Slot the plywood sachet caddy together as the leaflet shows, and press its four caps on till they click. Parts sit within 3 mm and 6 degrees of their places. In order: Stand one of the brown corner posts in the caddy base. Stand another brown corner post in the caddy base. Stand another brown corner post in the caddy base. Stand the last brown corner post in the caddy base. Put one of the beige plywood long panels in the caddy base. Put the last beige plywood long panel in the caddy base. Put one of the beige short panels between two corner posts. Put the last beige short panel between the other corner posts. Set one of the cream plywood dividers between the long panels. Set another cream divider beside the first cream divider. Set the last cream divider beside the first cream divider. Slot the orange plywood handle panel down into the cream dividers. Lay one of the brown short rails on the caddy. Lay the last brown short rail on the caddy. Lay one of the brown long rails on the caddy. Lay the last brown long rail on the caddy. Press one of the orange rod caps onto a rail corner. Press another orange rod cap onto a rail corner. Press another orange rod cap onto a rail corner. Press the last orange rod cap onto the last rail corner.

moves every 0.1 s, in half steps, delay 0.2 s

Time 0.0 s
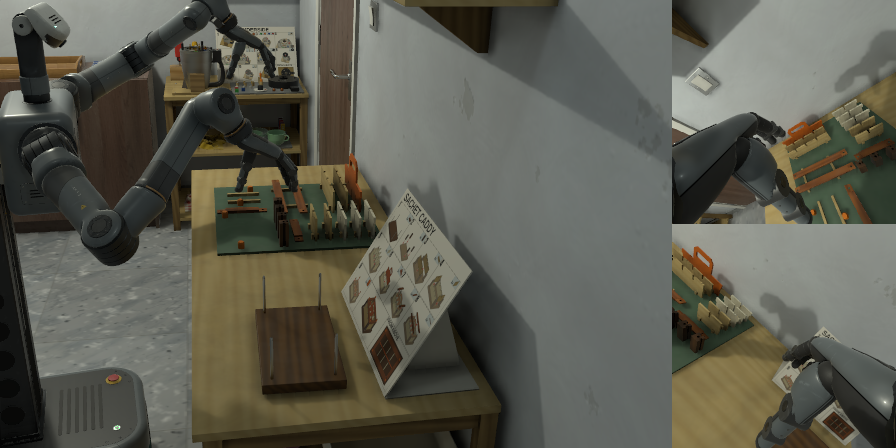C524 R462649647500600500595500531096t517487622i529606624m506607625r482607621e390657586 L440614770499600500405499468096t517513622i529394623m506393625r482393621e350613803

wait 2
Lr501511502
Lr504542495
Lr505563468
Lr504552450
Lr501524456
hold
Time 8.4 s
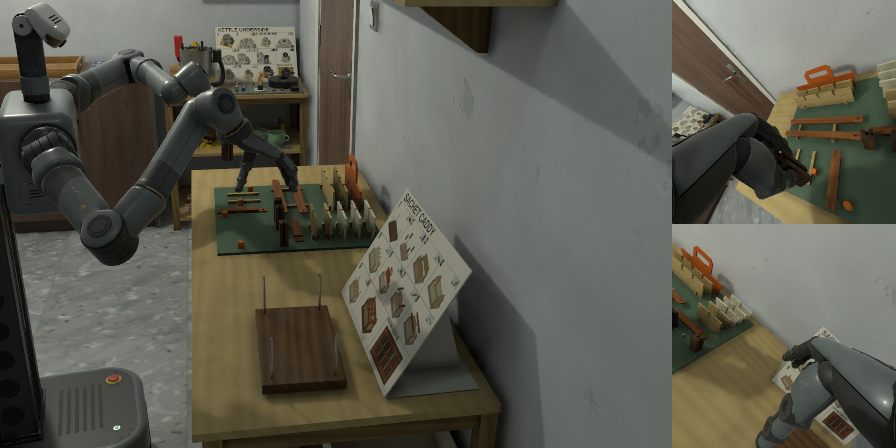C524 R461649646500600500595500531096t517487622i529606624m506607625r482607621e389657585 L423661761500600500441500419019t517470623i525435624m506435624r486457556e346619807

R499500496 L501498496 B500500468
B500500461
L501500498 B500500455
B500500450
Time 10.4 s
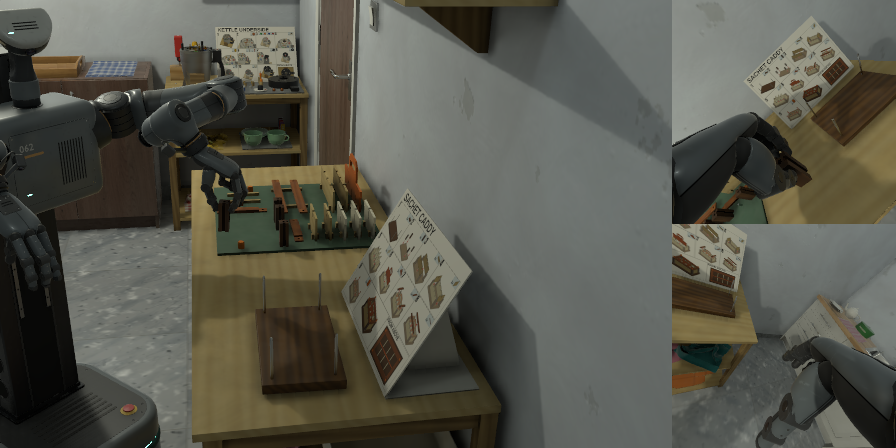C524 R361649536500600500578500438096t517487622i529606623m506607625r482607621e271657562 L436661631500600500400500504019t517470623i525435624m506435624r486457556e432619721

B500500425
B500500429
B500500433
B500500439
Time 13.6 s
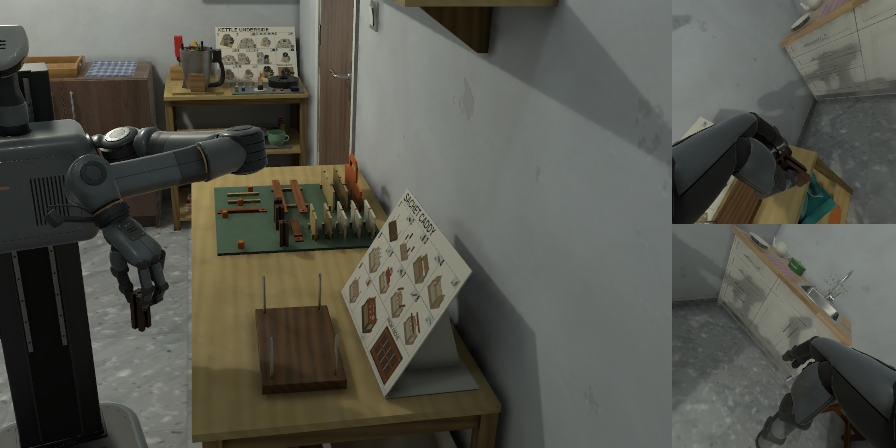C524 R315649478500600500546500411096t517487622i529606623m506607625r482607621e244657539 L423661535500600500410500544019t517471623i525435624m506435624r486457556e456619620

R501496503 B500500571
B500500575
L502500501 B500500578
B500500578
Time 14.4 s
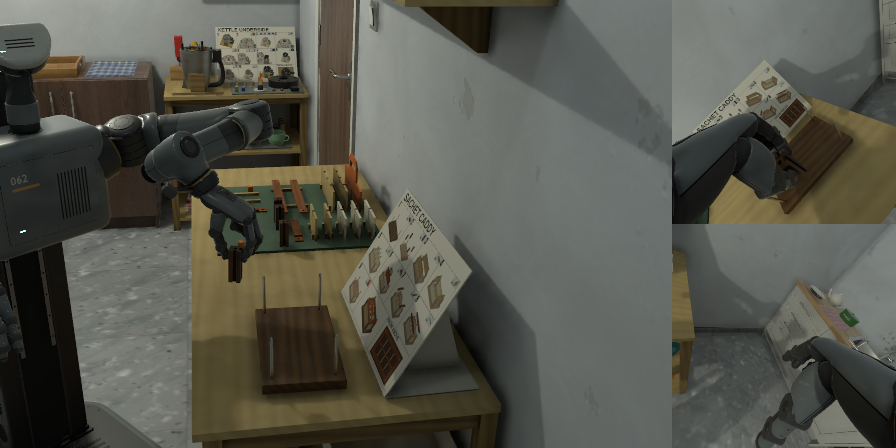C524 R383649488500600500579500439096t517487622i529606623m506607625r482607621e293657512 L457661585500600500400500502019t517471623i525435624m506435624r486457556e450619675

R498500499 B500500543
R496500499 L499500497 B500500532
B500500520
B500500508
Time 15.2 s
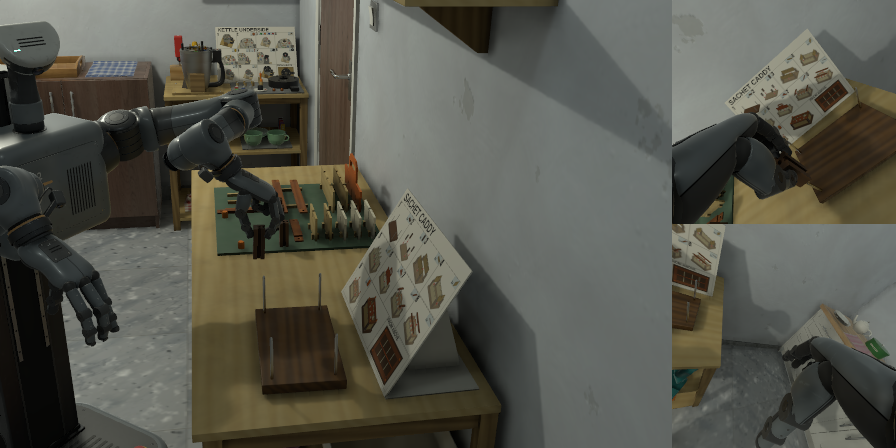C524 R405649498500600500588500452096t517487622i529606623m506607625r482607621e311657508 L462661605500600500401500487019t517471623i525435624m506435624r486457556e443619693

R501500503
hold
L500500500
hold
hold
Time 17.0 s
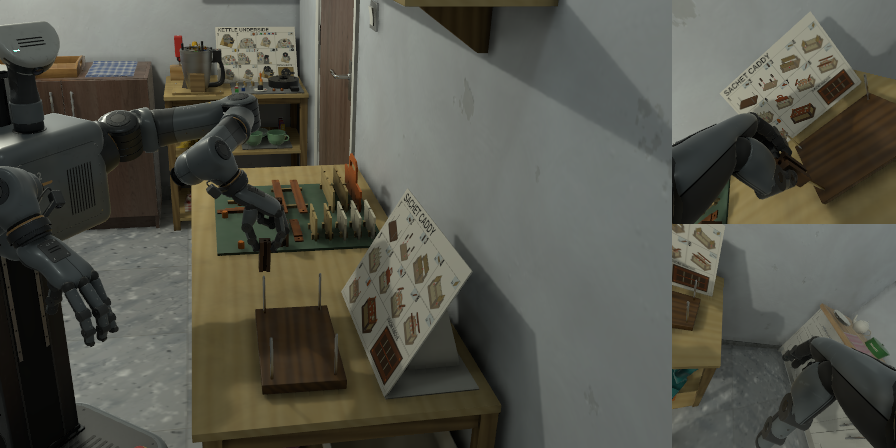C524 R405649498500600500588500452096t517487622i529606623m506607625r482607621e311657508 L465670609500600500401500484019t517471623i525435624m506435624r486457556e442623697

L497506501501500498500
L496512501501502496500
L495514503501504496500
L495512503499504496500
L497512501
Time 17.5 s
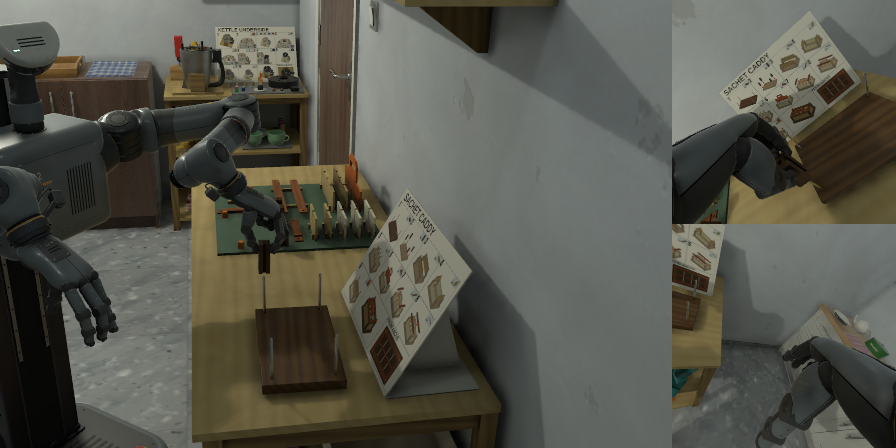C524 R405649498500600500588500452096t517487622i529606623m506607625r482607621e311657508 L464672609502600500401502486019t517471623i525435624m506435624r486457556e442624697

L500514500501500498500
L500516500
L500520500
L500534500
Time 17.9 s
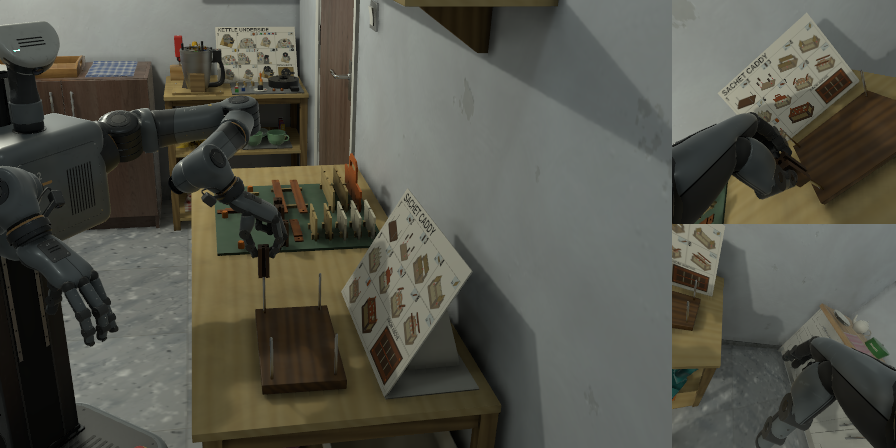C524 R405649498500600500588500452096t517487622i529606623m506607625r482607621e311657508 L464675610504600501401504487019t517471623i525435624m506435624r486457556e442625698

L500548500e503518499
L500556500e503518499
L500558500e503524497
L500558500e504526495
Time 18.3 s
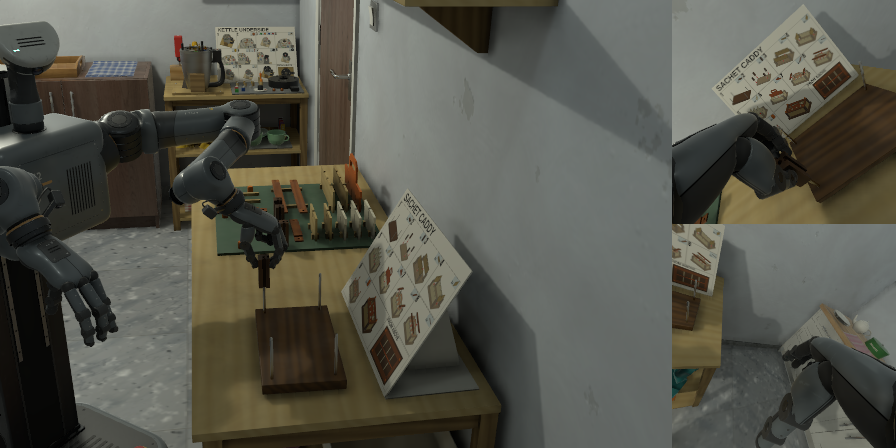C524 R405649498500600500588500452096t517487622i529606623m506607625r482607621e311657508 L464683610504600501401504487019t517471623i525435624m506435624r486457556e442629697

L500554500e502522494
L499542502
L500522500
L500510500
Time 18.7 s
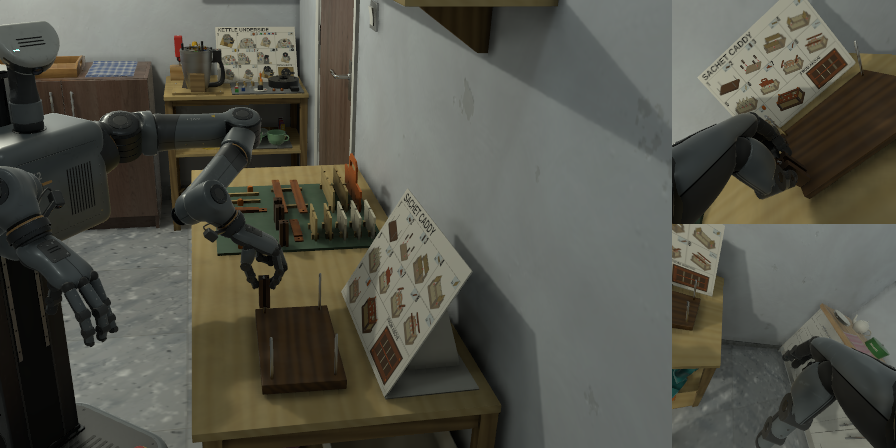C524 R405649498500600500588500452096t517487622i529606623m506607625r482607621e311657508 L464696610504600501401504487019t517471623i525435624m506435624r486457556e443634696

L500504500
L500502500
hold
hold
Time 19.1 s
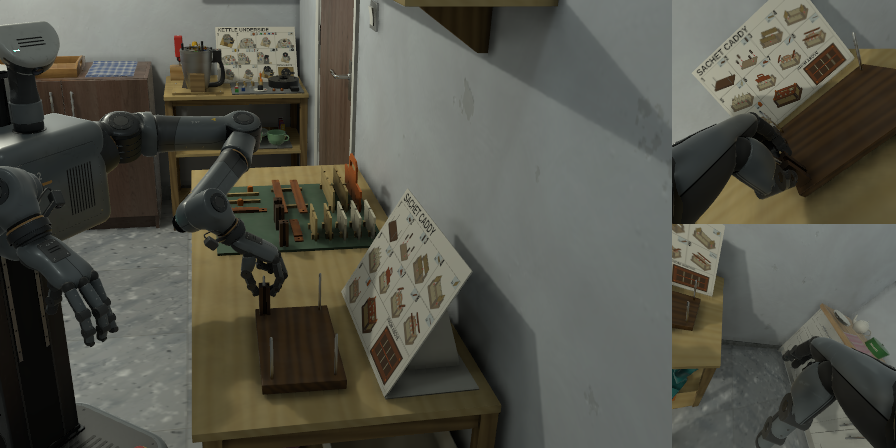C524 R405649498500600500588500452096t517487622i529606623m506607625r482607621e311657508 L464698610504600501401504487019t517471623i525435624m506435624r486457556e443635696

Lt500494499i500503499m500503499
Lt500501500i500501500m500501500
Li500499500m500499500
Lt500501500i500498500m500498500
Lt500501500i500497500m500497500
Lt500502500i500497500m500497500
Lt500506500i500495500m500495500r500502504
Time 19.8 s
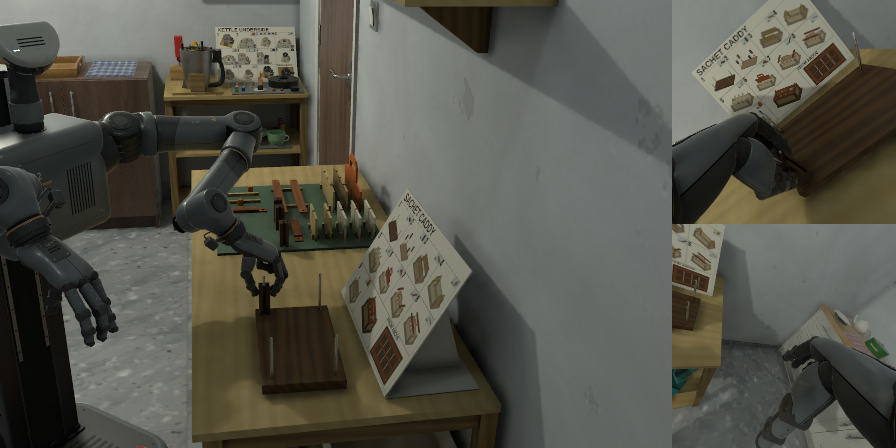C524 R405649498500600500588500452096t517487622i529606623m506607625r482607621e311657508 L464698610504600501401504487023t517473624i525433624m506434624r486457556e443635696

Lr500503506
Lr500503507
Lr500501506
Lm500499500r500500504
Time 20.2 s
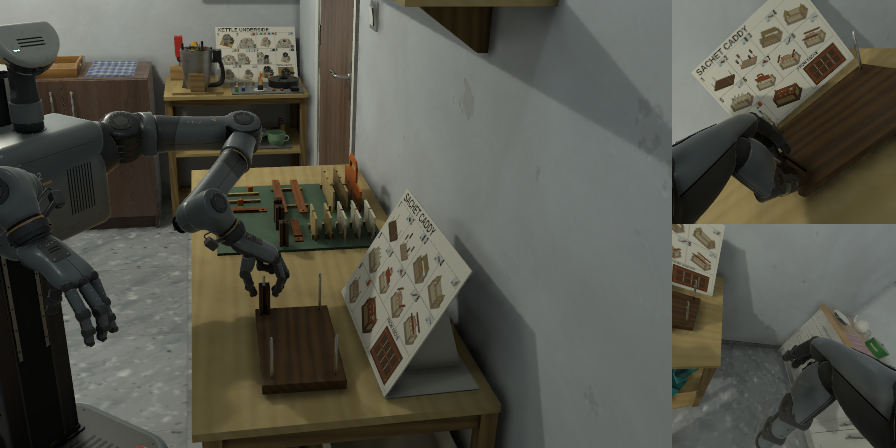C524 R405649498500600500588500452096t517487622i529606623m506607625r482607621e311657508 L464698610504600501401504487033t517478624i526428624m506429624r487459561e443635696

hold
L500488500r500500501
L500472500r500500501
L498450506
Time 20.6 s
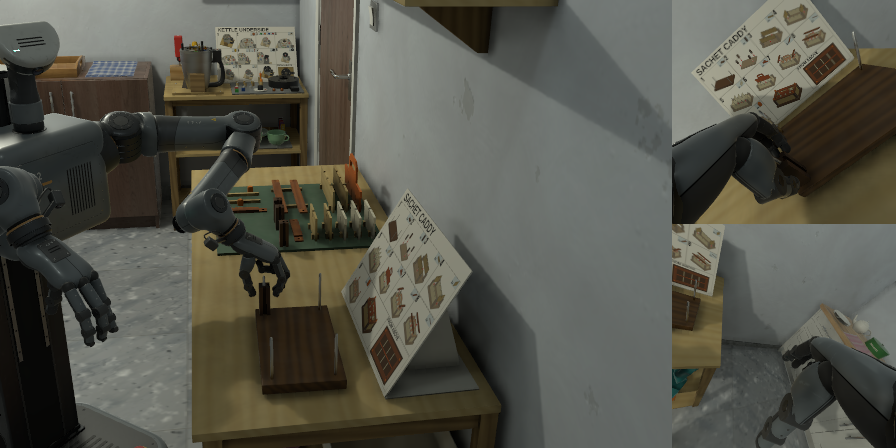C524 R405649498500600500588500452096t517487622i529606623m506607625r482607621e311657508 L464698610504600501401504487035t517479624i526428624m506428624r487460566e443634696

L499430515
L498434544
L498462588e455452592
L498486596
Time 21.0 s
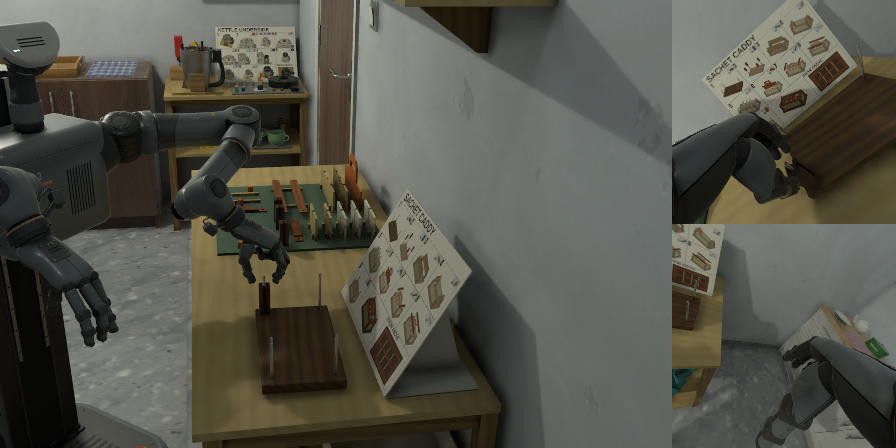C524 R405649498500600500588500452096t517487622i529606623m506607625r482607621e311657508 L464686612504600500401504487035t517479624i526428624m506428624r487460566e441628702

L498496565
L499498527e482502530
L497502509502502501500e492542516
L497502514500500500500e491580522
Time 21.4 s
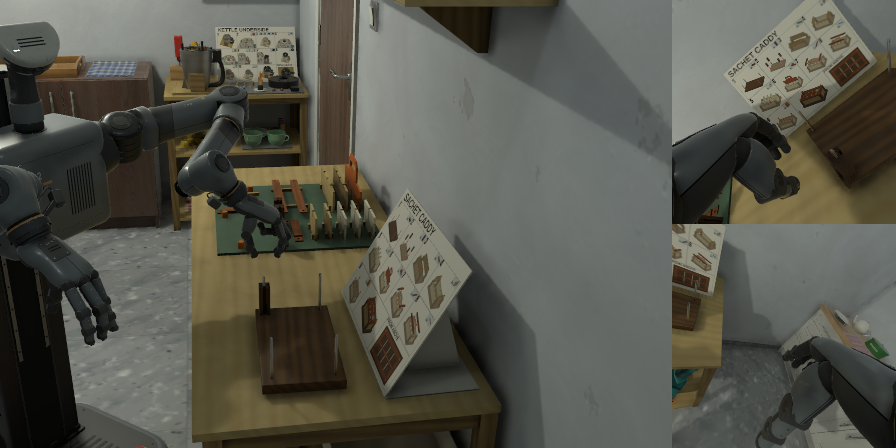C524 R405649498500600500588500452096t517487622i529606623m506607625r482607621e311657508 L463682628504600500401504487035t517479624i526428624m506428624r487460566e432623716

L500500525e482592523
L503498528e479580518
L503500524500498500500e479572514
L500500519e480568508
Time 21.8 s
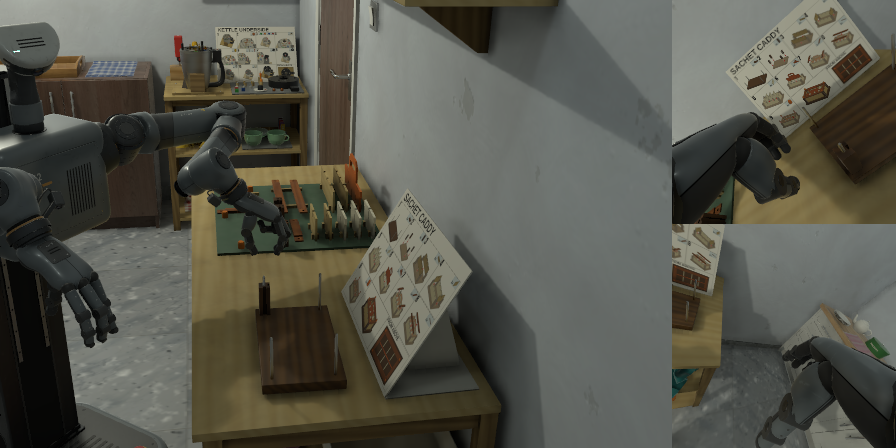C524 R405649498500600500588500452096t517487622i529606623m506607625r482607621e311657509 L463682632504600500401504487035t517479624i526428624m506428624r487460566e429640720

L500500519e477568505
L499500521e476568503
L499500523e473566498
L498500525e468576494
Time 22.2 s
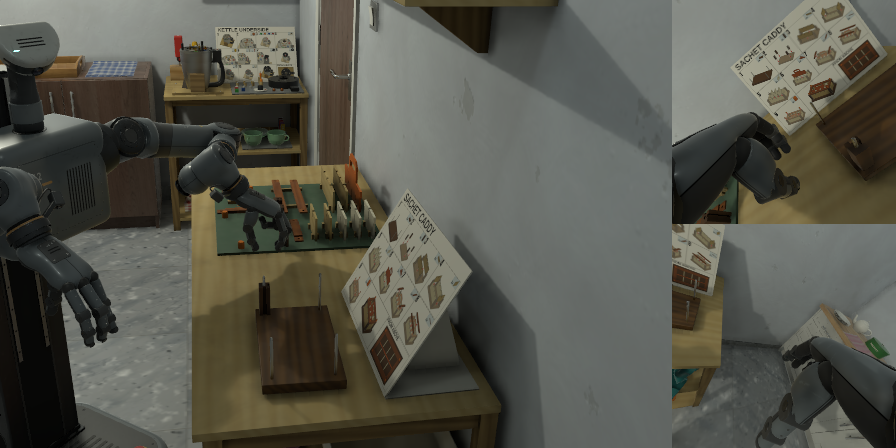C524 R405649498500600500588500452096t517487622i529606623m506607625r482607621e311657508 L463682636503600500401503487035t517479624i526428624m506428624r487460566e423655722

L499498542e441622476
L500500563500498500500e409660451
L499502578e394654425
L497502585502498501500e394630400
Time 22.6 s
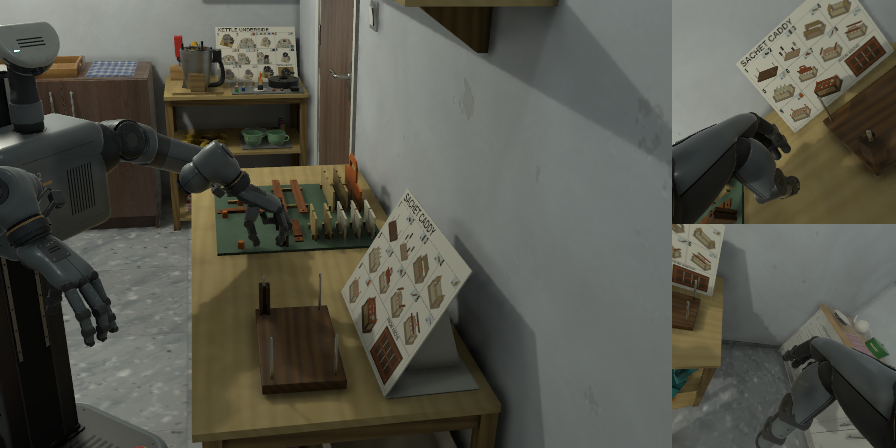C524 R405649498500600500588500452096t517487622i529606623m506607625r482607621e311657508 L463682644503600499401503487035t517479624i526428624m506428624r487460566e410680717

L496500594502498501500e402606375
L496502600504498501500e421576362
L497502611504498501500e448546365
L496504621502498501500e475520399
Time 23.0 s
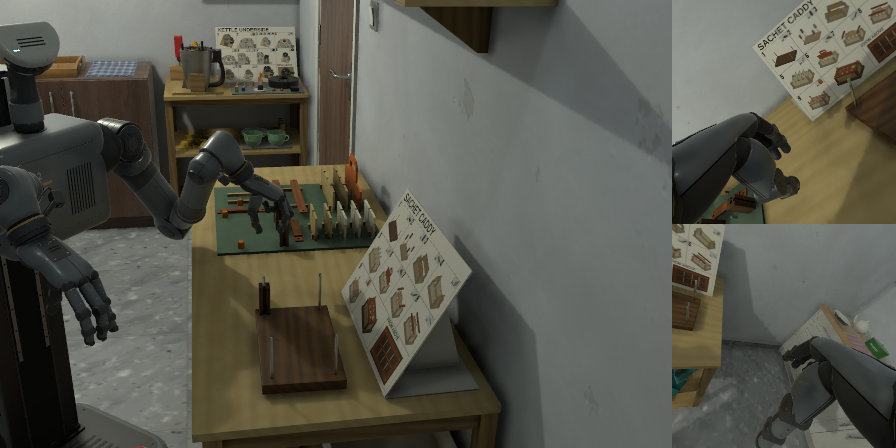C524 R405649498500600500588500452096t517487622i529606623m506607625r482607621e311657508 L463682664503600499401502485035t517479624i526428624m506428624r487460567e389703692

L496504627502498501500e494504460
L498502628502498501500e500496532
L500502628e490492581
L499502630e489490578
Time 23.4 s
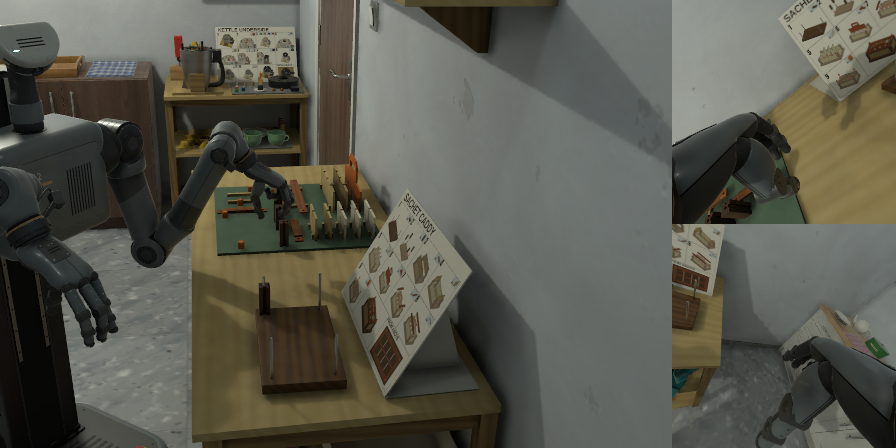C524 R405649498500600500588500452096t517487622i529606623m506607625r482607621e311657508 L461683690501600499401501483035t517479624i526428624m506428624r487460567e386706682

L498502628503498499500
L498506626502498501500
L498510626
L497514623500498500500
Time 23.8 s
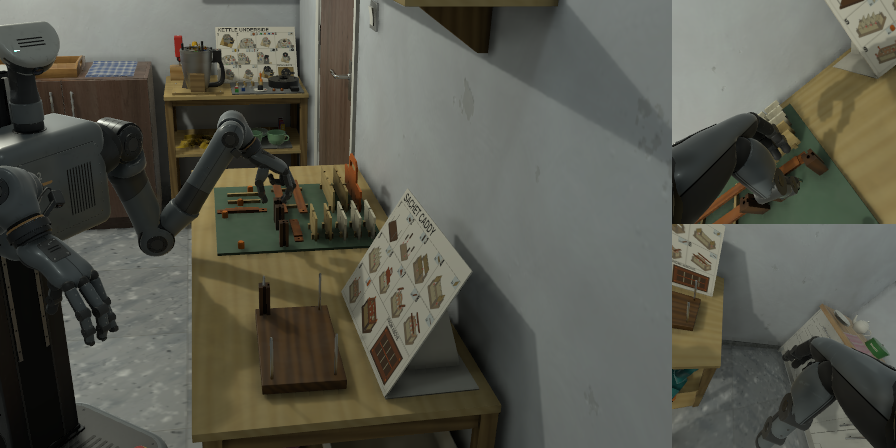C524 R405649498500600500588500452096t517487622i529606623m506607625r482607621e311657508 L461684718500600500402500482035t517479624i526428624m506428624r487460567e385703696

L496520608
L498524583
L499528546
L501528517
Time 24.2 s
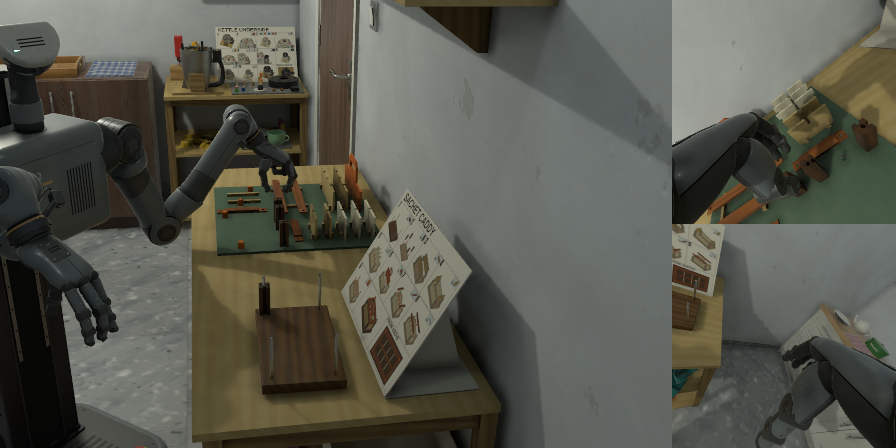C524 R405649498500600500588500452096t517487622i529606623m506607625r482607621e311657508 L460687743500600499402499482035t517479624i526428624m506428624r487460567e385700704

L501522503
L501512498
L501506498
hold
